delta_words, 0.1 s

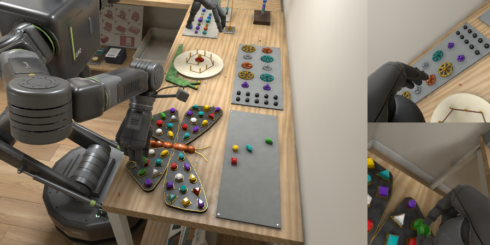R -109 633 520, 1 100 -1, -30 0 -95, 6, tips 15 31 125, 16 60 126, 7 44 66, -9 41 59, -22 41 53. L 74 506 1013, 0 100 0, -98 0 20, 96, tips 15 12 123, 21 -106 124, 4 -106 125, -13 -107 122, -28 -104 102. Base. Camera 1467, 0 69 72, 100 0 0

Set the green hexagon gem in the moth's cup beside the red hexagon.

R left 33 down 9 away 10 cw 6 close 6t501507498i501493498m500500500r500500501l500500501 L right 1 B500500500
